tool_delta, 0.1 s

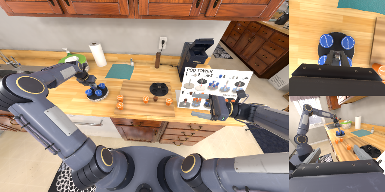R 244 386 266, -93 18 33, 35 7 93, 110. L -400 538 546, 2 95 30, 100 -1 -6, 22. Base. Camera 1549, 0 77 63, 100 0 0

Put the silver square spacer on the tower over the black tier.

R500500500500500500500 L500500501500500500524
